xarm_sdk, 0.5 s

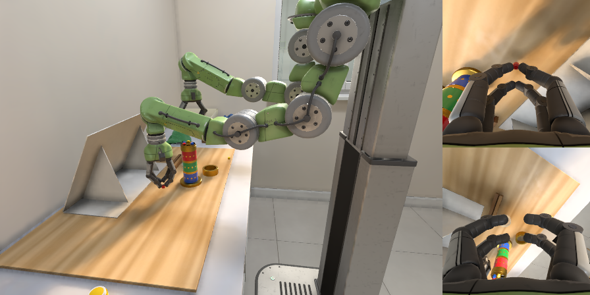R 545 -278 1000, 0 0 -100, -88 -47 0, 22, tips 18 -19 130, 18 19 130, -18 19 130, -18 -19 131. L 572 65 860, 0 0 -100, 86 51 -1, 7, tips 18 11 146, 18 -12 147, -18 -7 146, -18 5 146. Base. Camera 238 777 1260, 15 -93 -34, -99 -16 -2
right.set_servo_cartesian([544.5, -278.5, 999.8, -180.0, 0.2, -62.2])
right.set_gripper_position(151)
right.move_thumb(18.3, -19.2, 130.2)
right.move_index(18.4, 19.3, 130.4)
right.move_middle(-18.4, 19.3, 130.4)
right.move_ring(-18.4, -19.1, 130.8)
left.set_servo_cartesian([572.3, 64.9, 860.4, -179.7, 0.1, 120.8])
left.set_gripper_position(47)
left.move_thumb(18.5, 10.7, 146.4)
left.move_index(18.4, -12.3, 146.6)
left.move_middle(-18.4, -7.1, 146.1)
left.move_ring(-18.4, 4.8, 146.1)
base.move(0.0, 0.0, 0.0)

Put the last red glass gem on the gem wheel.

right.set_servo_cartesian([544.6, -278.4, 999.7, -180.0, 0.2, -62.2])
right.move_thumb(18.2, -18.9, 130.6)
right.move_index(18.4, 19.3, 130.3)
right.move_middle(-18.4, 19.2, 130.6)
right.move_ring(-18.4, -19.2, 130.7)
left.set_servo_cartesian([584.3, 101.2, 977.6, -179.7, -0.1, 116.0])
left.set_gripper_position(0)
left.move_thumb(18.5, 5.2, 144.4)
left.move_index(18.4, -4.1, 143.5)
left.move_middle(-18.4, -0.4, 143.2)
left.move_ring(-18.4, -2.2, 143.3)
base.move(0.0, -0.1, 0.0)
